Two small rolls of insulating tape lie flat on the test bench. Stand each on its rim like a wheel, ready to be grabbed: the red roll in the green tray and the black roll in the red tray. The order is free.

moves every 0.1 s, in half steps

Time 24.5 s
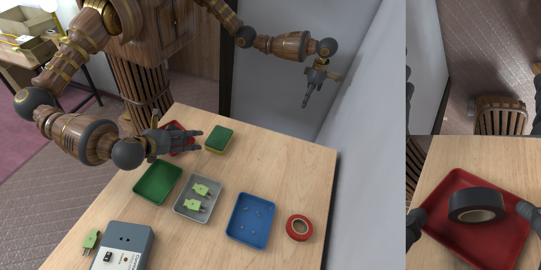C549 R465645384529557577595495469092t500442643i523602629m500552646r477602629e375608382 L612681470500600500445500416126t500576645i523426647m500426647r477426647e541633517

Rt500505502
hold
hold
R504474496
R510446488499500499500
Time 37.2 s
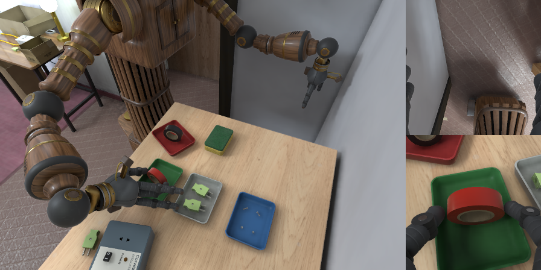C549 R456645342553557563578495438074t500454645i523603628m500546648r477603628e382610380 L612681470500600500445500416126t500576645i523426647m500426647r477426647e541633517

Rt500481497
Rt500498500m500500499
R499498501t500506502m500495500
Rm500494500 L500498500
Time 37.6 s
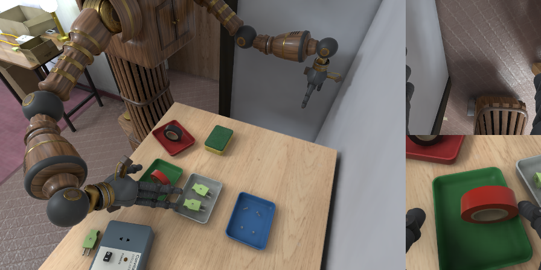C549 R456645343553557562578495438095t500441644i523603628m500553647r477603628e381610380 L612681470500600500445500416126t500576645i523426647m500426647r477426647e541633516

Rt500505501 L501500501
hold
hold
hold
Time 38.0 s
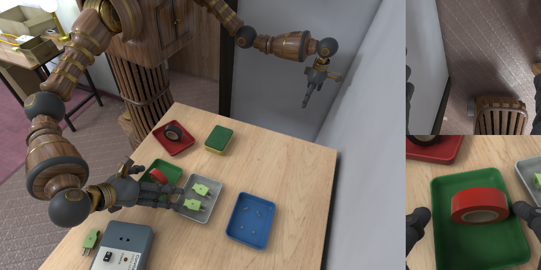C549 R457645342553557563579495438087t500445645i523603628m500550647r477603628e382611380 L612681470500600500445500416126t500576645i523426647m500426647r477426647e541633517

hold
hold
hold
R494498503
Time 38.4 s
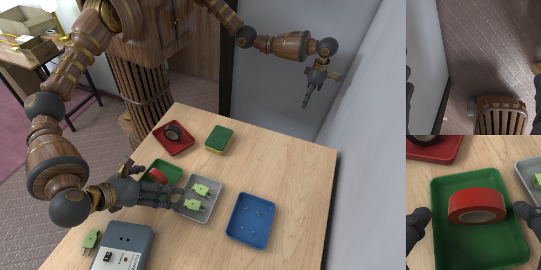C549 R457645342553557563579495438087t500445645i523603628m500550647r477603628e382611380 L613681470500600500445500416126t500576645i523426647m500426647r477426647e541633517

R493498504
hold
L500498500
R500500500
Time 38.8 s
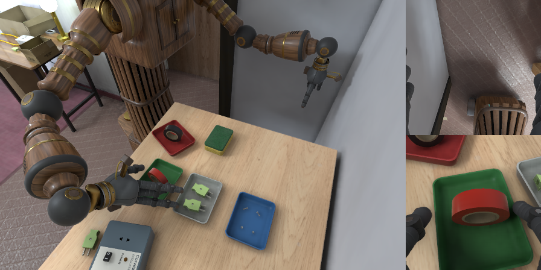C549 R456645343553557563579495439086t500445645i523603628m500550647r477603628e381609380 L612681470500600500445500416126t500576645i523426647m500426647r477426647e541633517

R500500500 L500500497
R500494500 L499500499
R503472494
R507450493
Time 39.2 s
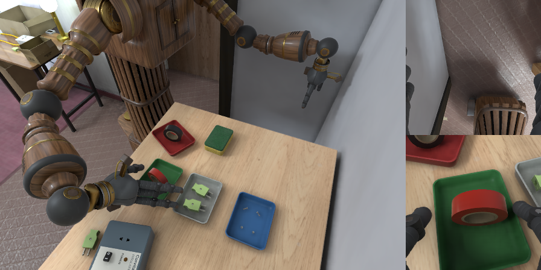C549 R456642342553557563578495438086t500445645i523603628m500550647r477603628e381609379 L612681470500600500445500416126t500576645i523426647m500426647r477426647e541633516

R507432496
R503422500
R500420503
R501428501
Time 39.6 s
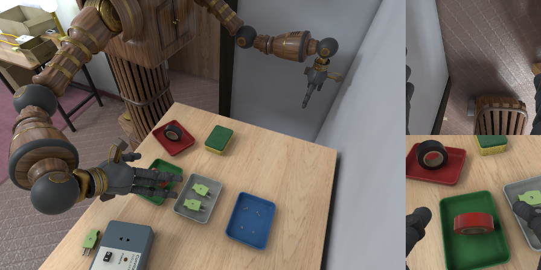C549 R457627342553558562579495438086t500445645i523603628m500550647r477603628e380602377 L613681470500600500445500416126t500576645i523426647m500426647r477426647e541633516

R499440501
R499456501501500499500 L500498500
R500478500
R504496499 L501500501
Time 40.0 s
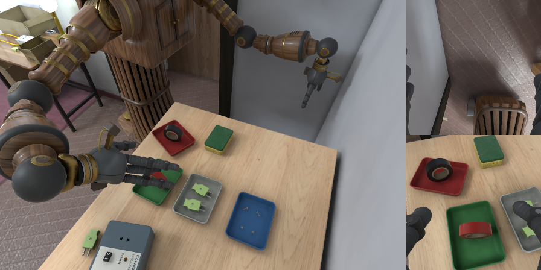C549 R457617342553557562578495438086t500445645i523603628m500550647r477603628e380599377 L612681470500600500445500416126t500576645i523426647m500426647r477426647e541633516

hold
R501500501
L500498500
R499498501
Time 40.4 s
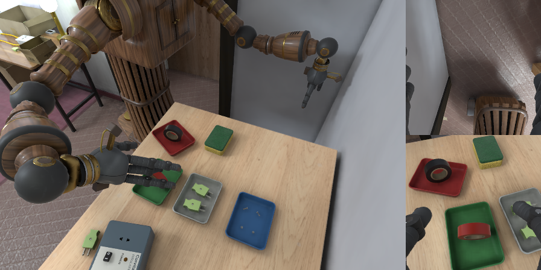C549 R458617342553557563578495438086t500445645i523603628m500550647r477603628e381600377 L612681470500600500445500416126t500576645i523426647m500426647r477426647e541633517

hold
R497500500
hold
hold
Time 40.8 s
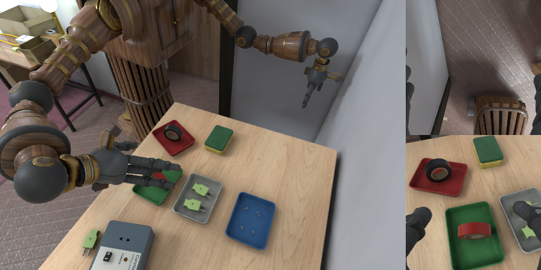C549 R457617342553557563578495438086t500445645i523603628m500550647r477603628e381599377 L612681470500600500445500416126t500576645i523426647m500426647r477426647e541633516

hold
hold
R499498501
R499500499 L500500497
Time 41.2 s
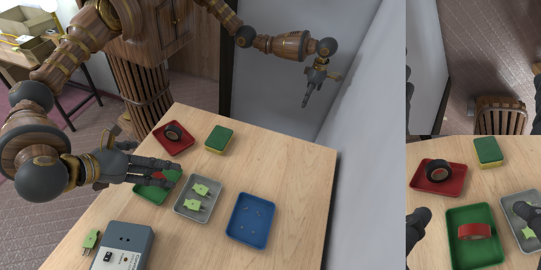C549 R458617342553557563578495438086t500445645i523603628m500550647r477603628e381599377 L612681470500600500445500416126t500576645i523426647m500426647r477426647e541633517

R499500499
hold
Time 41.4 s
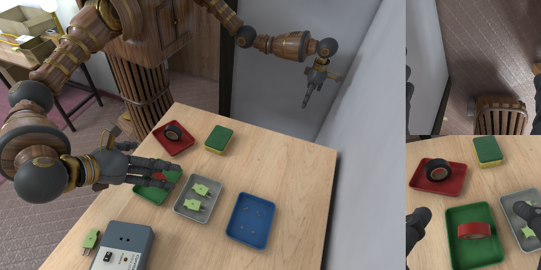C549 R457617342553557563578495438086t500445645i523603628m500550647r477603628e381599377 L612681470500600500445500416126t500576645i523426647m500426647r477426647e541633517

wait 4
R501498501
hold
hold
R499498501 L500496500
R500500500
R503502500 L501500501
R503500500
hold
hold
L500500500
L500500500
L499498499
L499498499
done
